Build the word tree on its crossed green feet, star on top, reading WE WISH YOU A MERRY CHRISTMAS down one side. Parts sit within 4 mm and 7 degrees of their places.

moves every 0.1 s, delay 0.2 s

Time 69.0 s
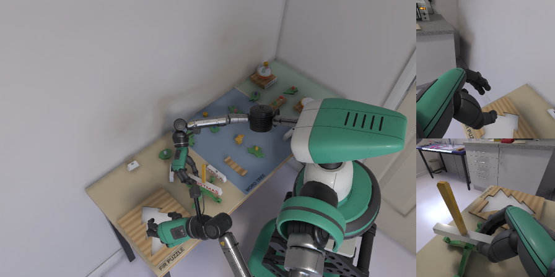C552 R483789432553577466449498414011t515532624i524558625m507558626r490543556l478541551e550754483 L462739365465571561587500550040t515481624i524426625m507426625r490460566l479461560e545748288

Rt500499500i500501500m500501500
Rt500499500i500502500m500502500
Rt500498500i500502500m500502500
R500498501500500499500t500494500i500506500m500507500r500499501l500499501
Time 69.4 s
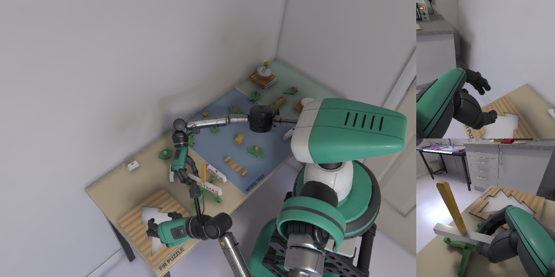C552 R483789432554577465449497414015t515530625i524560625m507560626r490543556l478541551e550754482 L462739365465571561587500550040t515481624i524426625m507426625r490460566l479461560e545748288

R497494502500500500500t500490500i500511500m500512500r500500503l500499504
R493489504501500501500t500491500i500512500m500512500r500499504l500499503
R488482509501501501500t500495500r500497505l501499505
R485475513500502501500r500497504l501499504
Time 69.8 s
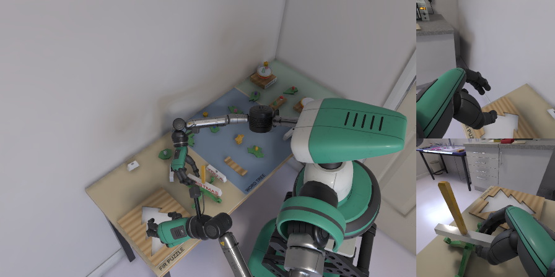C552 R482787433554577465449497414031t515523625i524568625m507569626r490542558l478540554e548752480 L462739365465571561587500550040t515481624i524426625m507426625r490460566l479461560e545748288

R492479517500504500500r500498504l501499504
R503488518500506500500r500500502
R510495521500508500500r500500502
R512496521500508500500
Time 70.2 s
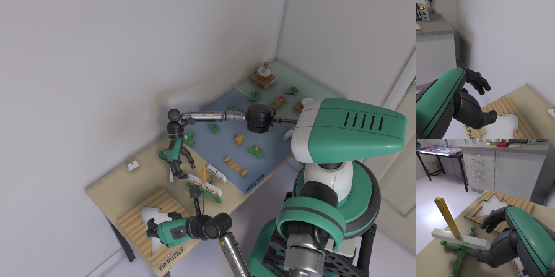C552 R478779438552577464445498417040t515519625i524574625m507574626r490539564l479539558e548747481 L462740365465571561587500550040t515481624i524426625m507426625r490460566l479461560e545748288

R513496523500509500500r500501501
R520496532500512500500r500501501e534508549
R528496543500515500500
R533496548500515500500
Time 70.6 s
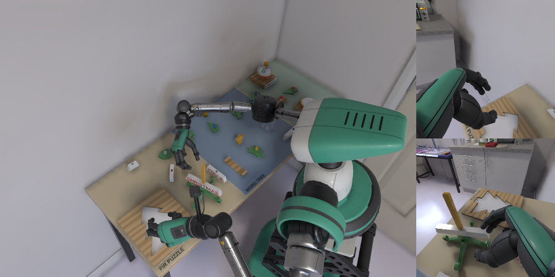C552 R483778448547578458435498424040t515519625i524574625m507575626r490540565l479539559e559752500 L462740365465571561587500550040t515481624i524426625m507426625r490460566l479461560e545748288

R535497548500515499500
R534497547500515499500
R533498547500514500500
R534498547500514500500
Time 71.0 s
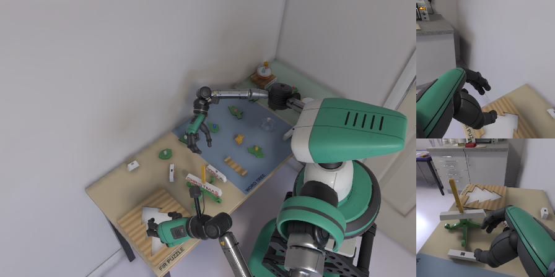C552 R496777467536578448419499441040t515519625i524574625m507575626r490540566l479539559e582754520 L462739366465571561587500550040t515481624i524426625m507426625r490460566l479461560e545748288

R534498547500514499500
R534499547500514499500
R534499547500514500500
R534499547500514500500
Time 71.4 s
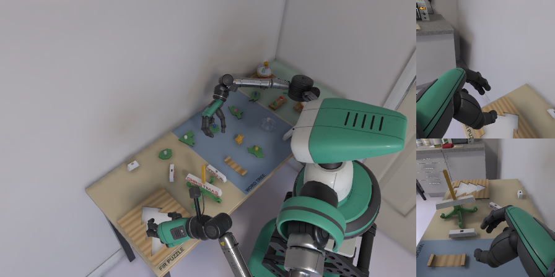C552 R509776487524578442409499460040t515519625i524574625m507575626r490540566l479539559e605752528 L462739365465571561587500550040t515481624i524426625m507426625r490460566l479461560e545748288

R534499546500514499500
R535499546500514499500
R535499546500514499500
R534500546501514500500
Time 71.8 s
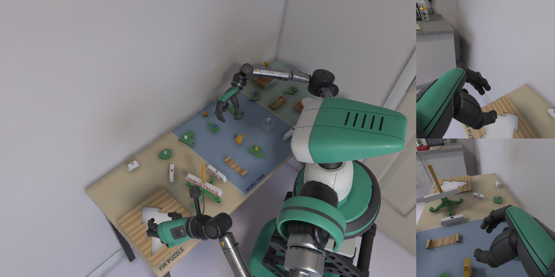C552 R523776507512578438402499480040t515519625i524574625m507575626r490540566l479539559e626746529 L462739365465571561587500550040t515481624i524426625m507426625r490460566l479461560e545748288

R534500546501514500500
R535500546500514499500
R535500545500514499500
R535500545500515500500
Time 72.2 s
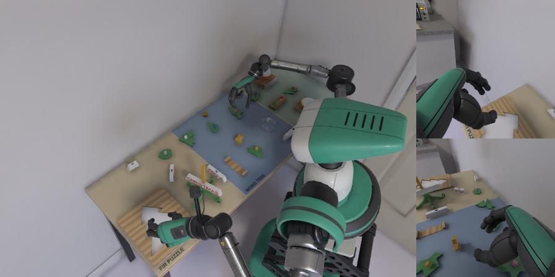C552 R537776526499578438400499501040t515519625i524574625m507575626r490540566l479539559e641738526 L462739365465571561587500550040t515481624i524426625m507426625r490460566l479461560e545748288

R535500545500516500500
R535500545500517499500e520490489
R533500542501516499500
R524500531501514500500
